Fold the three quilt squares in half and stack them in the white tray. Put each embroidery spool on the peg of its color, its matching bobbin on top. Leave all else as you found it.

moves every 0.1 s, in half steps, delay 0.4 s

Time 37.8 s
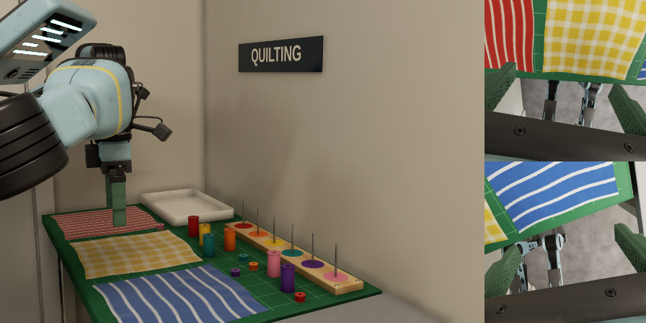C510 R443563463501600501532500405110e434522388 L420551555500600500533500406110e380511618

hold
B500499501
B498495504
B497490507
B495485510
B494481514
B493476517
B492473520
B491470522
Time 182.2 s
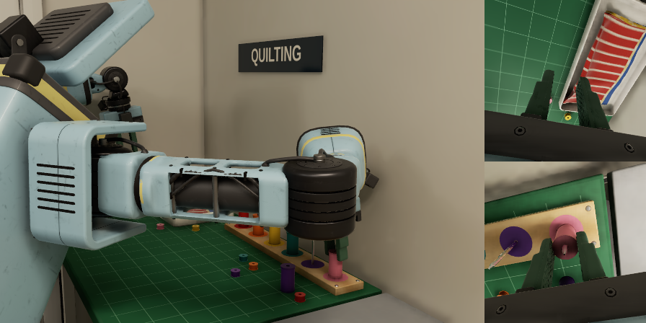C510 R545592492512599506546500411027e522542414 L416561620515599509583483553028e343520577

hold
R501516498
hold
hold
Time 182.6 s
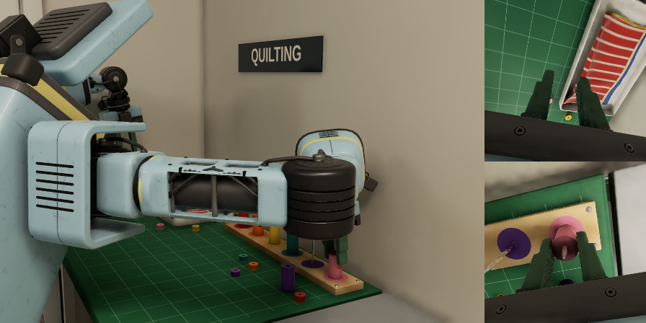C510 R545594492513599507546500411027e522543414 L415561620515598509583483553028e343520577

R501512498
R501506498
R500504500
R500500500499500502521
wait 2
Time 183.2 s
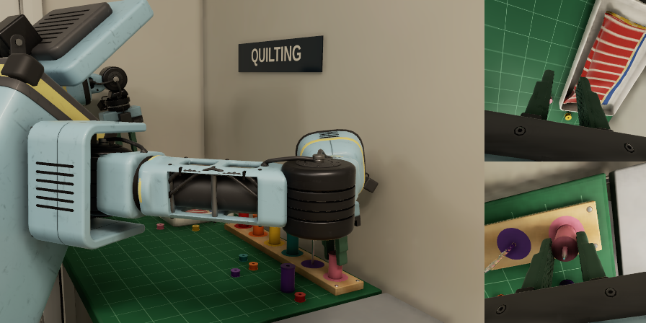C510 R545594492513599507546500411027e522543414 L415561620515598509583483553028e343520577

hold
hold
hold
R490492494
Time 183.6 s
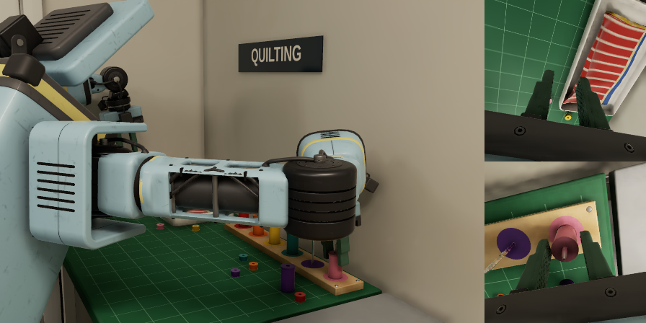C510 R545594492512599507546500411035e522543414 L416561620515599509583483553028e343520577

R480482487
R467474482
R459470479
R451474481
R442482483
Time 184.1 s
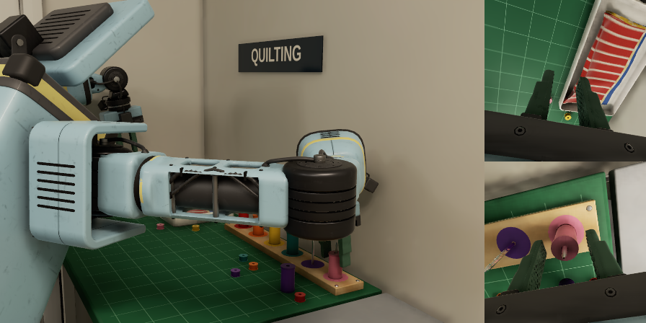C510 R545594492512599506546500411048e522543413 L416561620515598509583483553028e343520577

R437492487
R439504492
R450524493
R465542495
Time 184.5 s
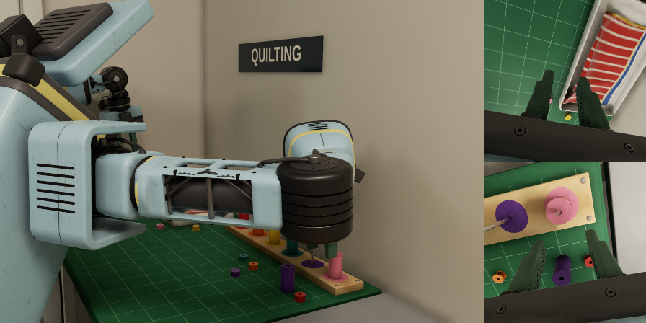C510 R535588487512599507546500411048e520542409 L416561620515598509583483553028e343520577

R482550498
R493548500
R498538499
R501526498
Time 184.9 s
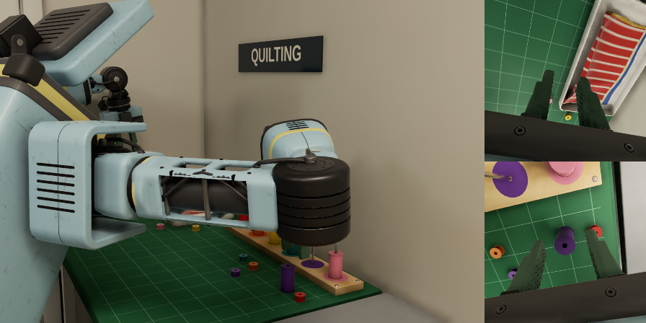C510 R523589485513599506546500411048e519541406 L415561620515599509583483553028e343520577

R500512500
hold
hold
R500500500500500500495
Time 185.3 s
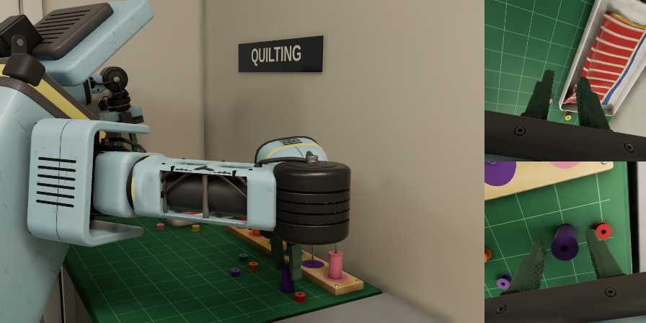C510 R521599485512599506546500411048e519542405 L416561620514599509583483553028e343520577

hold
R500500500500500500495
hold
R500500500500500500495
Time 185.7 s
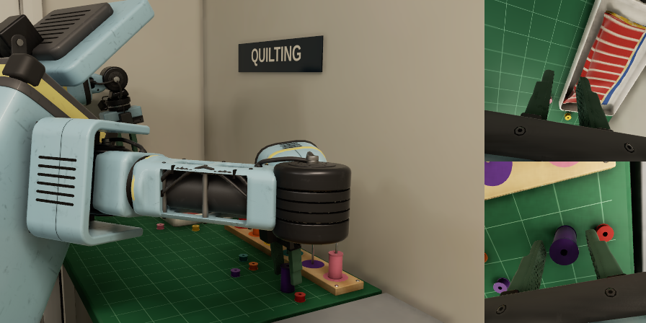C510 R521600485512599506546500411048e519542405 L416561620515598509583483553028e343520577

hold
R500500500500500500495
hold
R500500500500500500495
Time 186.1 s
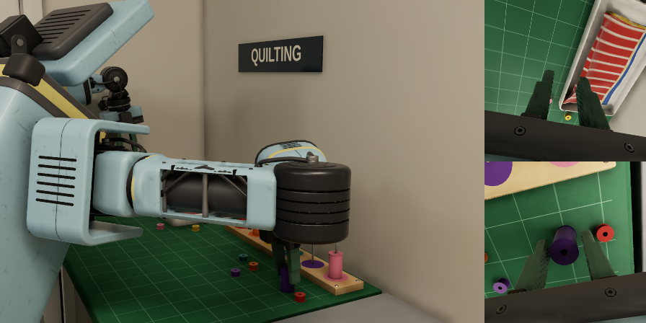C510 R521600485512599506546500411038e519542405 L416561620515598509583483553028e343520577

hold
hold
R500500500500500500505
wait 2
R502484501
R502466501
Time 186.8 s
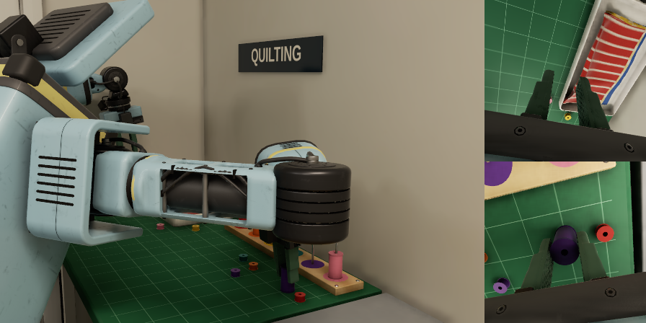C510 R521600485512599506546500411028e519542405 L416561620515598509583483553028e343520577

R500450500
R500436500
R501428503
R505428508
R514434523
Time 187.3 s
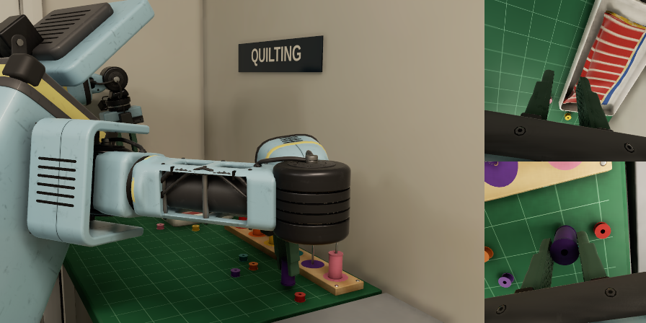C510 R521595485512599506546500411028e519541405 L416561620514599509583483553028e343520577

R523446538
R532466551
R537482558
R539494562e520498562
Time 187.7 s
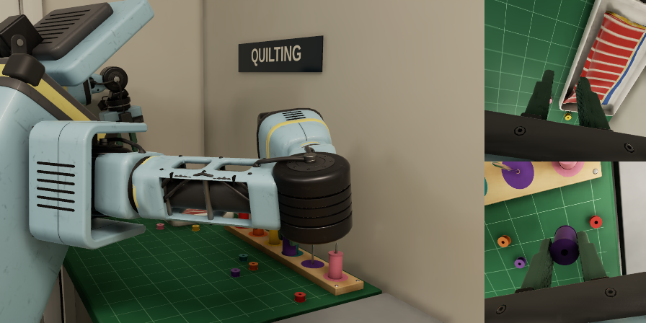C510 R522580486512599507546500411028e519541407 L415561620515598509583483553028e343520577

R539500562e514494561 Le500500500
R535502557
R528504546
R518512528499500497500
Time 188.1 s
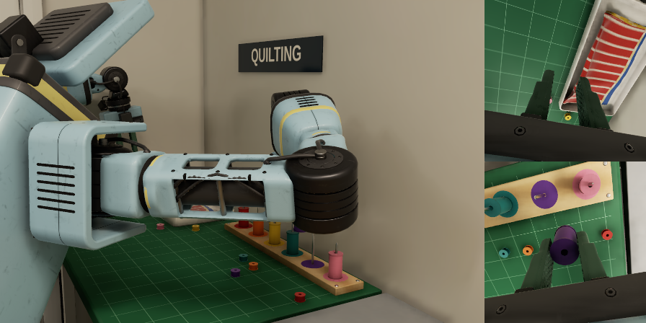C510 R528573496512599506546500411028e524541419 L416561620514599509583483553028e343520577

R507518511
R502514501
hold
hold
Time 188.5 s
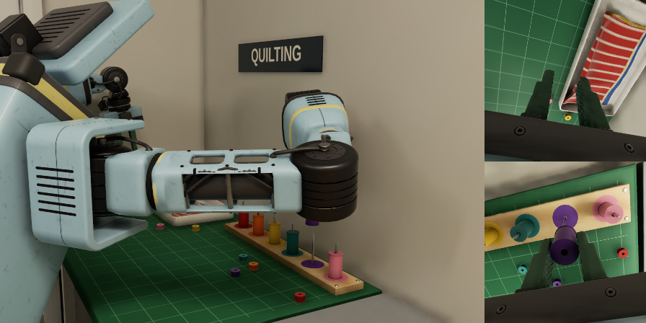C510 R535574508511599506546500411028e527540431 L416561620514599509583483553028e343520577

hold
R498504499
R498506499
R500506500
R500506500
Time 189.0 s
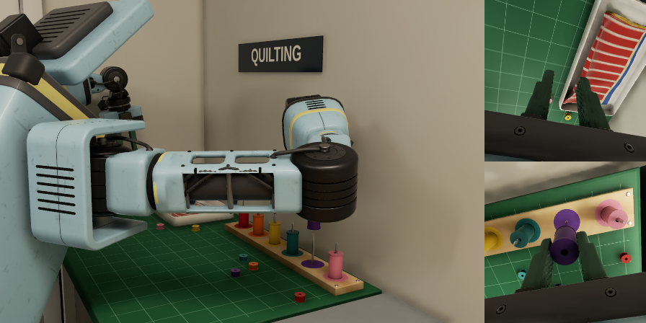C510 R536576509513599506546499411028e527541432 L416561620515598509583483553028e343520577

R500508500
R500510500
R500512500
R500514500
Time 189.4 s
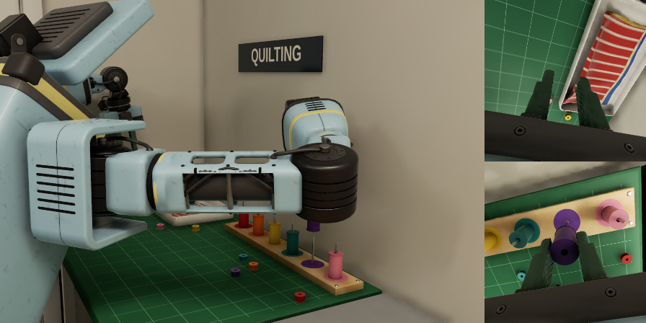C510 R536578509513599506546500411028e527541432 L416561620515598509583483553028e343520577

R500518500
R500522500
R500526500
R501528498
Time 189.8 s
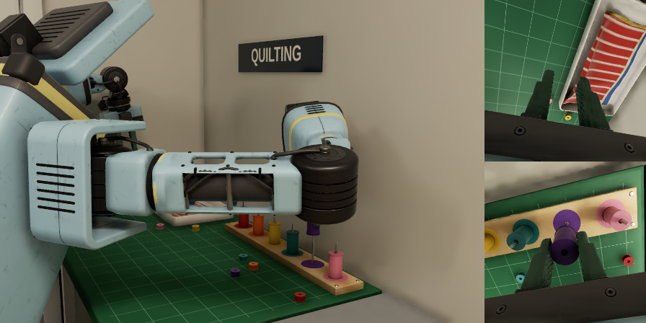C510 R536580509513599506546500411028e527542432 L416561620515598509583483553028e343520577

R501530498
R500530500
R499528502
R499526502
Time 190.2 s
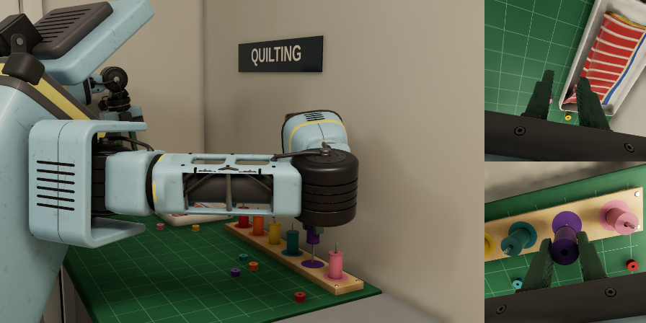C510 R536585509513599506546499411028e527543431 L416561620515598509583483553028e343520577

R498524499
R498520499
R500516500
R500512500
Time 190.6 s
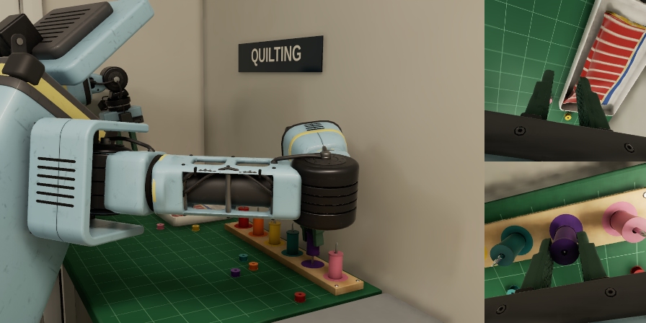C510 R536590509513599506546499411028e527544430 L416561620515598509583483553028e343520577

R500508500
hold
hold
hold
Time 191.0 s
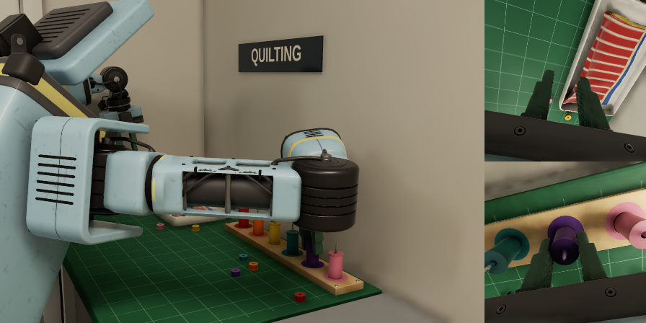C510 R536595509513599506546499411028e527545430 L416561620515598509583483553028e343520577

R500500500500500500520
hold
hold
hold
hold
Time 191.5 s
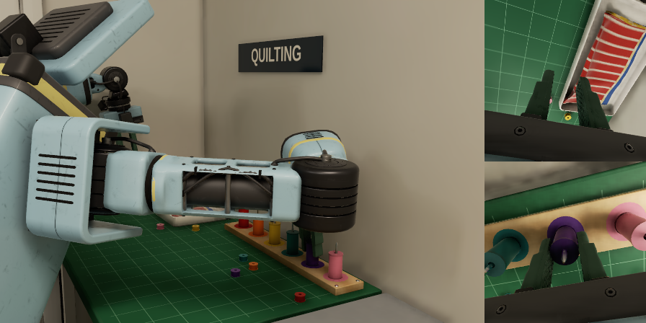C510 R536596509513599506546499411028e527545430 L416561620515598509583483553028e343520577

hold
R492490495
R480480490
R470468484
R461464480
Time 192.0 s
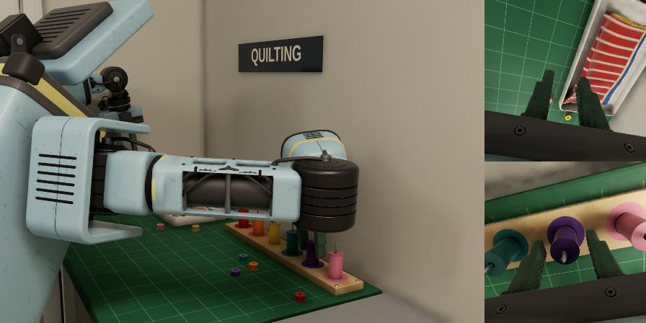C510 R536596509513599506546499411048e527545430 L416561620515598509583483553028e343520577

R451472481
R441486485500500500496
R435498490
R434510496
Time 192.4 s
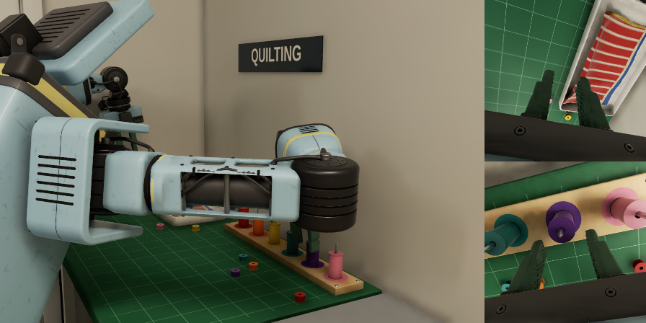C510 R531591506513599506546499411048e526544428 L416561620515599509583483553028e343520577

R432516500
R433516498e504496519
R433514498
R433516498
